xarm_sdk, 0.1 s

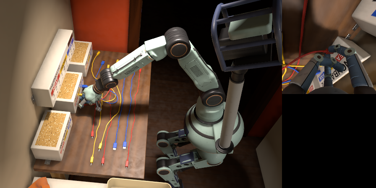R 610 61 34, 56 -2 -83, 83 -3 56, 17, tips 0 28 103, 11 0 142, -11 1 142. Base. Camera 345 938 1129, -2 -67 -74, -100 -5 7
arm.set_servo_cartesian([610.5, 61.0, 33.8, 146.3, -0.3, 87.9])
arm.set_gripper_position(104)
arm.move_thumb(0.0, 28.1, 102.8)
arm.move_index(10.6, -0.1, 141.5)
arm.move_middle(-11.2, 1.0, 141.9)
base.move(0.0, 0.0, 0.0)

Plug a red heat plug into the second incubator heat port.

arm.set_servo_cartesian([613.4, 60.6, 33.8, 146.2, -0.3, 87.9])
arm.set_gripper_position(113)
arm.move_thumb(0.0, 28.0, 102.0)
arm.move_index(-12.6, -1.2, 127.4)
arm.move_middle(11.7, -1.6, 127.5)
base.move(0.1, 0.0, 0.0)
